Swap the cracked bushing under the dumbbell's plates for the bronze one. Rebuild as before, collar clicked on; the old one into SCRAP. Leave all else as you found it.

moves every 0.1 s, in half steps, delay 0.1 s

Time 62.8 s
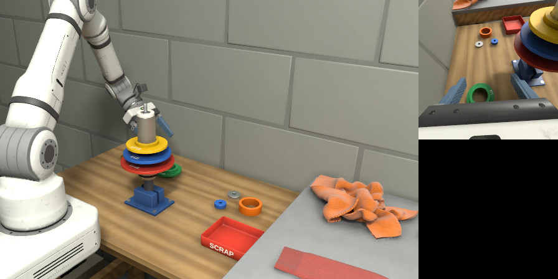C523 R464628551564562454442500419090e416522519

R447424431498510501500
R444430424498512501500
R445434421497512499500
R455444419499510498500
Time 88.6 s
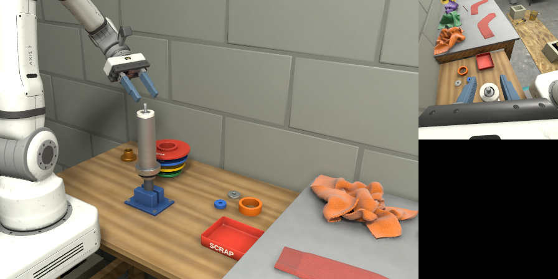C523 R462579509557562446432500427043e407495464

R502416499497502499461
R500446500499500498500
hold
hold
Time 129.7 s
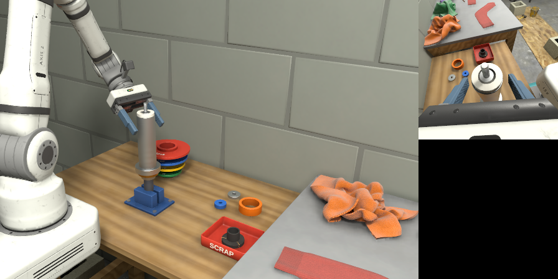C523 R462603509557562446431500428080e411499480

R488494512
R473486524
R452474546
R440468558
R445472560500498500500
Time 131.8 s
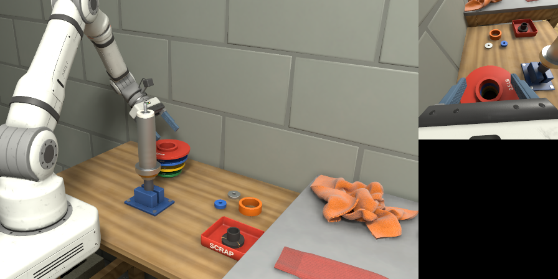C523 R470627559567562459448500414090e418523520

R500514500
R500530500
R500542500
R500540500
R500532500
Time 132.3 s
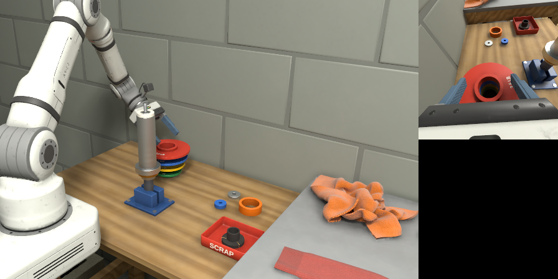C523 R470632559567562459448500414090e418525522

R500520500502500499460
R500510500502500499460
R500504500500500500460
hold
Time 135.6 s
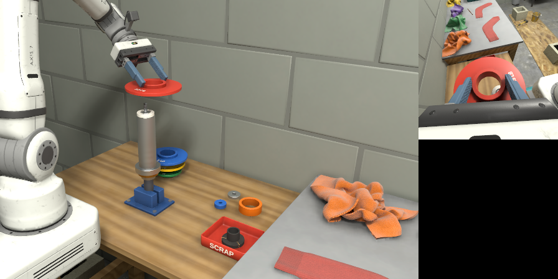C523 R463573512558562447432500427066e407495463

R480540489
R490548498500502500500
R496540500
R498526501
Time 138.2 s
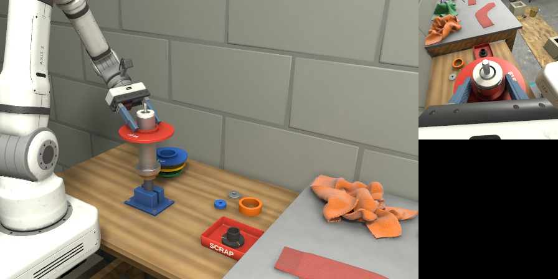C523 R461607511557561445431500428067e412500484

R500578500
R498564501
R498548501
R498530501
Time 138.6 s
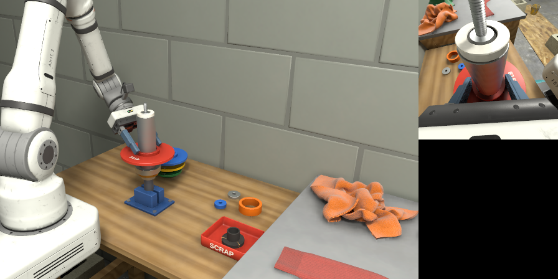C523 R461620511557561445431500428067e415504493

R498520501
R497510499
R499508498500500500523
hold
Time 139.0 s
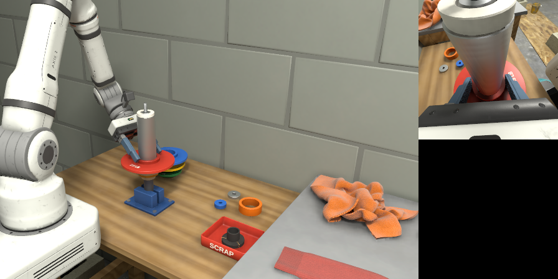C523 R461625511557561445431500428066e416507499

R500502500
hold
hold
hold
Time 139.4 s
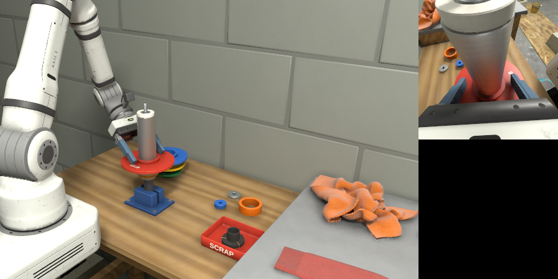C523 R461625511557562445431500428089e416507499

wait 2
R490494508
R476488521
R456478540
R444470554
R445470555500498500500
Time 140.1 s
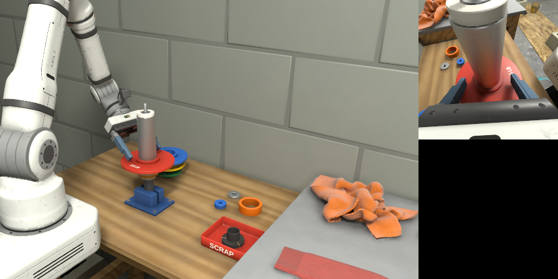C523 R457623514557561445431500428089e413507499

R459476552
R488490559500494500500
R514502574501490502500
R540516585501488502500
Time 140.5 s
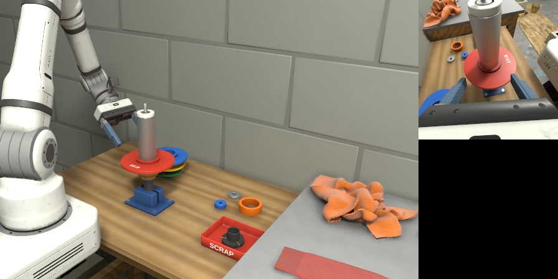C523 R448618526558561447432500426089e409508501

R554522588500486500500
R563530589502486499500
R565534588502484499500
R564540582502484499500
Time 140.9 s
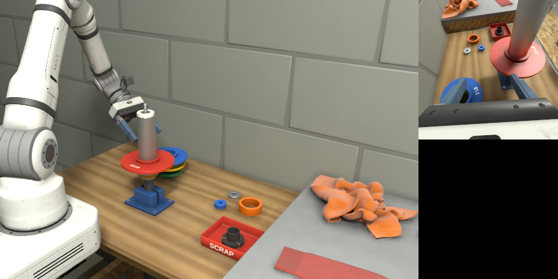C523 R458622543562562452439500421089e412515512

R560544570499486498500
R542542548499488498500
R524536527
R508520510
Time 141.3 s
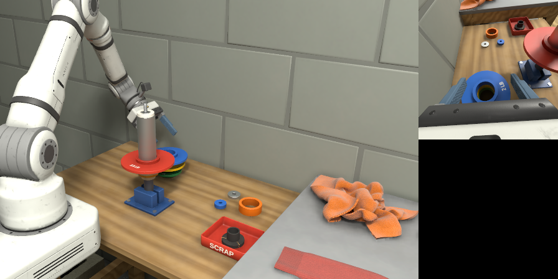C523 R469631557566561457446499416089e418525522

R502508504502498499500
hold
R499498498
hold
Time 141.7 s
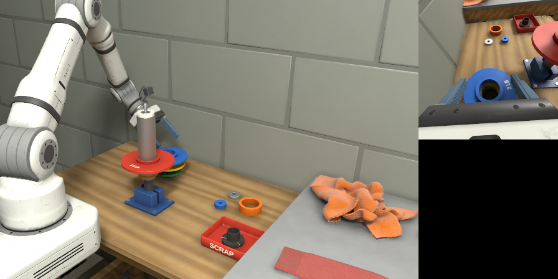C523 R470633559568561459448500415089e418526523

hold
R500514500
R500530500
R501542502
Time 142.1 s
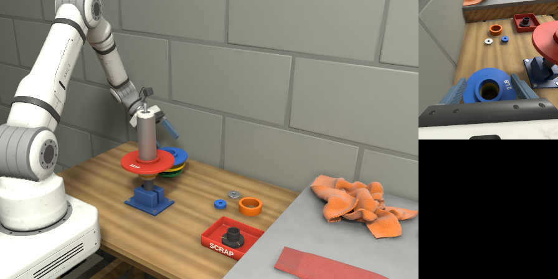C523 R470635558568561459448500415089e418527523

R501542502
R500532500
R499520498500500500460
R499510498500500500460
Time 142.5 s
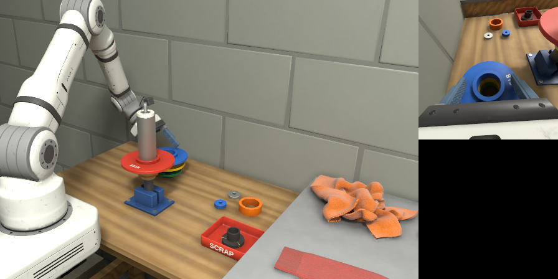C523 R470642559568561459448500414089e419531528

R500504500500500500460
R500502500
R500500500501500502460
R499500498501500502460
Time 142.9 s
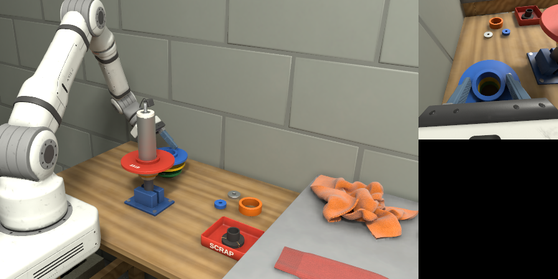C523 R470643559568561459448500414067e419532528

R499498498500500500490
R499498498500500500490
R499498498500500500490
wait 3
R500482500
R500462500
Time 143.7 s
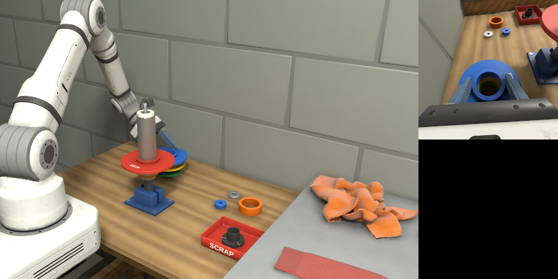C523 R470643559567562460448500414066e419532528

R499426498500502500500
R497396497499504498500
R495378493499506498500
R495376489499508498500
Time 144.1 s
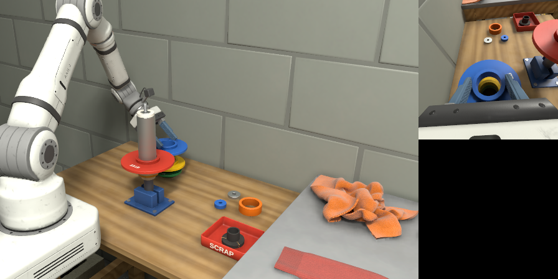C523 R470632558566562458447500415066e418525522

R495378483500508500500
R494380476500508500500
R494382470499508498500
R494384464499508498500
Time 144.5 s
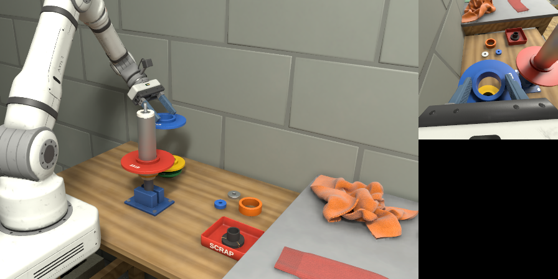C523 R469608555564563455443500418066e416514510

R492388454499508498500
R490392444499508498500
R487400432499506498500
R484410424499506498500
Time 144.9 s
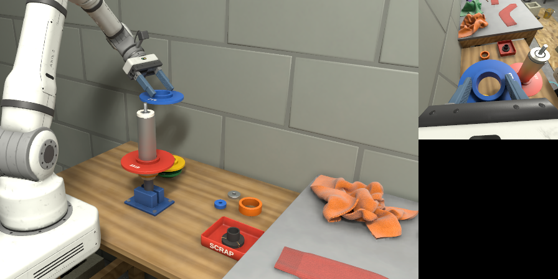C523 R467586546562562452438500421066e413505495

R482424410499508498500
R480440400499508498500
R481468391499508498500
R479492392499508498500
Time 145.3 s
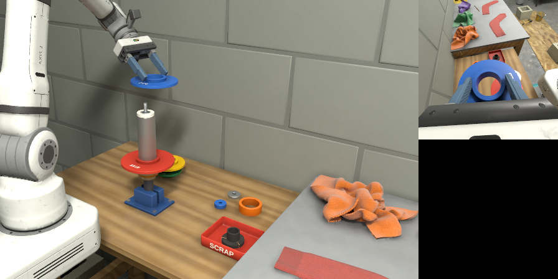C523 R464571529559562449435500424066e409497476

R483520412
R489538442500506500500
R495552472
R497554493
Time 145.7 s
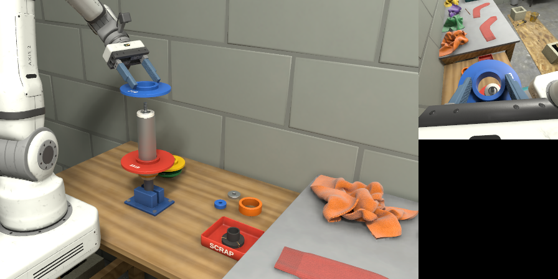C523 R461574511557562446432500427066e406495463

R497544499
R498528501
R498512501
hold
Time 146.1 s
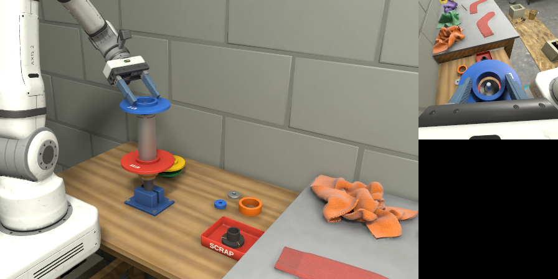C523 R461584510557562446431500428066e407495467

hold
hold
R500504500497500499500
R499512503
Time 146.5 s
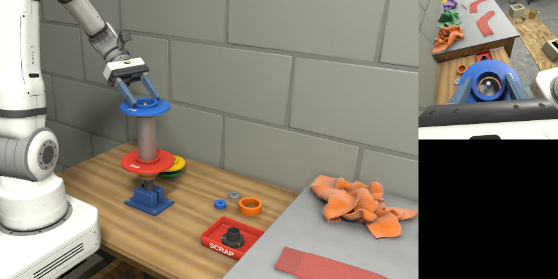C523 R461584510557562446431500428066e408495467

R499516503
R499512503
R499506498
hold
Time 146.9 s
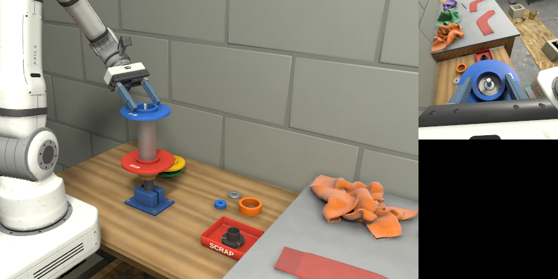C523 R461588511557562445431500428066e408496470

hold
hold
R498510501
R498528501
R498554501
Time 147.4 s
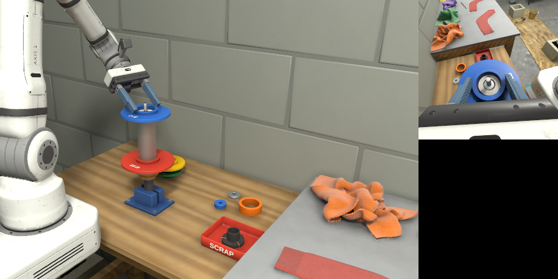C523 R461590510557562445431500428066e408496471

R498570501
R498582501
R498582501
R500574500
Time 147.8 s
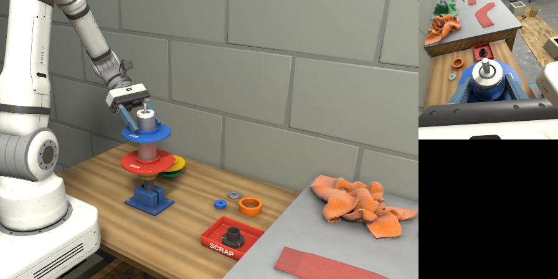C523 R461605511557562445431500428066e411499481

R500558500
R498540501
R498524501
R498512501
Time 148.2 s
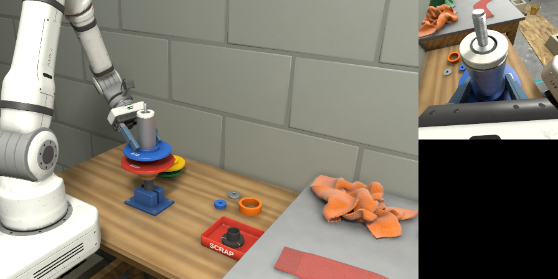C523 R461617511557562445431500428066e414503491

R499508498500500500524
hold
R499504498500500500500
hold
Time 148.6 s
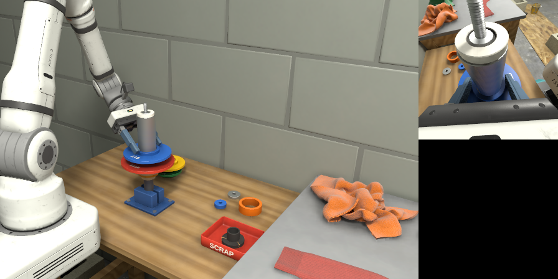C523 R461618510557562446431500428072e415504493

hold
hold
hold
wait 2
R489494511
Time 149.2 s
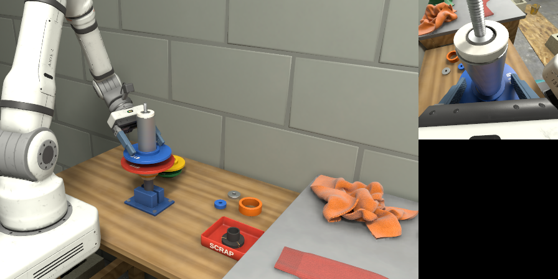C523 R461619510557562445431500428090e415504494

R474486526
R452474546
R440468558
R446472562500498500500
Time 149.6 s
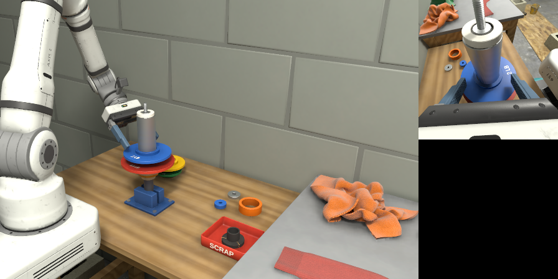C523 R454615517557562446431500428090e412504494

R466484558500496500500
R500504567500492500500
R528522582501490502500
R549540592501488502500
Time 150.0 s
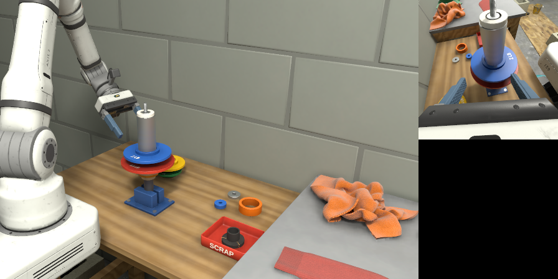C523 R451614532559562448434500425090e409508501

R560548592500486500500
R565556588500486500500
R565564583502486499500
R559574573502486499500
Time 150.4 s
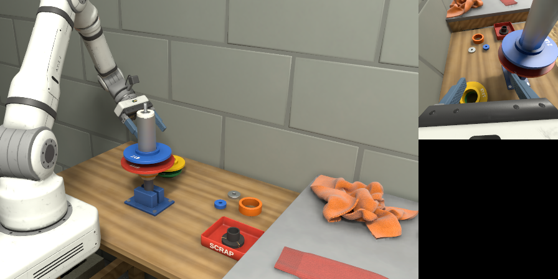C523 R461623548563562453440499420090e413516513

R550578562502484499500
R532568541499488498500
R517552519500492500500
R507528506
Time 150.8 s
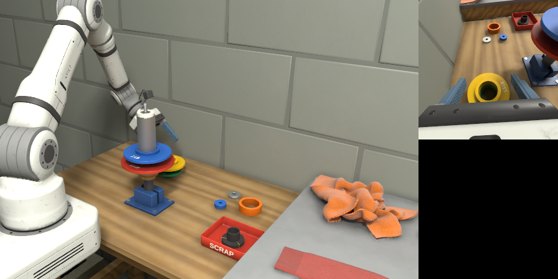C523 R470638559567561458447499415090e419528525

hold
hold
hold
R499514498
R500530500
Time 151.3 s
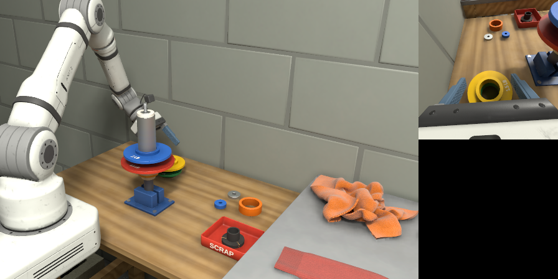C523 R470640559567562459448500415090e419530527

R500542500
R500540500
R500530500
R500520500500500500460
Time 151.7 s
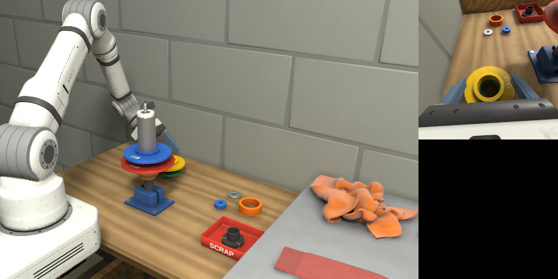C523 R470647559567562459448500415090e420535530

R500510500500498500460
R500504500500498500460
R500502500500500500460
R500500500500500500460
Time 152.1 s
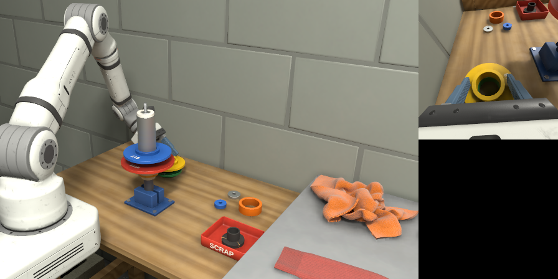C523 R470650559567562459449500414067e420536531

R500500500500500500490
R500500500500500500490
R500500500500500500490
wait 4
R500484500
R499462498
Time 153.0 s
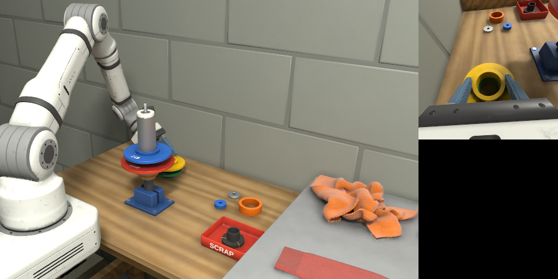C523 R470650559567562459448500414066e420536531

R499424498502504499500
R496392495501506497500
R497376493499508498500
R496376486500506500500
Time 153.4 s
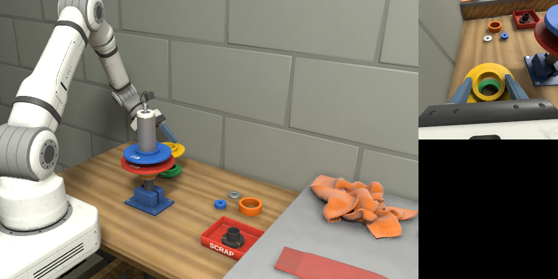C523 R470634559566562458446500416066e419529525

R497378482500508500500
R494378474500508500500
R491378469499508498500
R493380462499506498500
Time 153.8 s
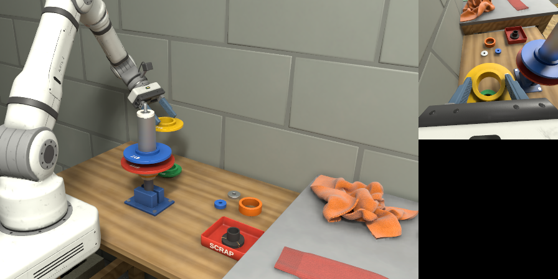C523 R469611555563563455442500418066e417516512

R492384454499508498500
R488390446500508500500
R486396436499508498500
R486402426499508498500
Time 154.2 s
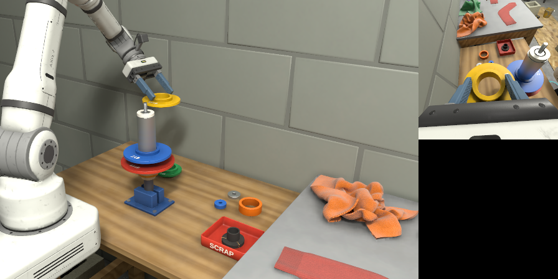C523 R467588545561563452438500421066e414506497

R484416414499508498500
R482430404500508500500
R479452394499508498500
R479474392499506498500
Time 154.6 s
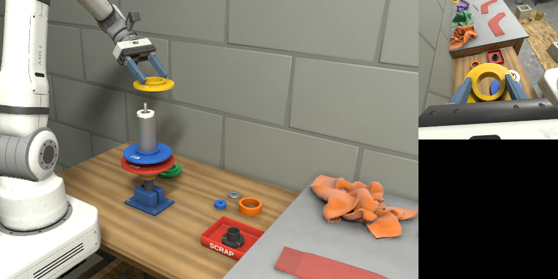C523 R464573527559562449434500425066e410498478

R481504408497506499500
R486528436
R494550470497504499500
R498556490
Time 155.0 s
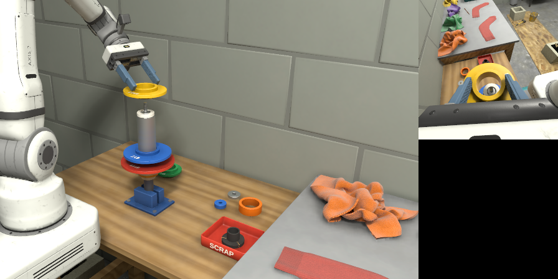C523 R461575511557562446432500427066e406495463

R499546498
R500530500
R500514500
hold
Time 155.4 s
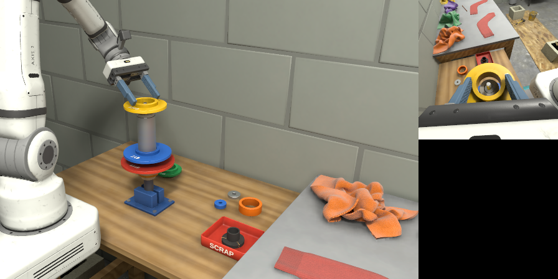C523 R461584510557561446431500428066e407495467

R498498501500500500500
R498496501
hold
R500500500
R498508501
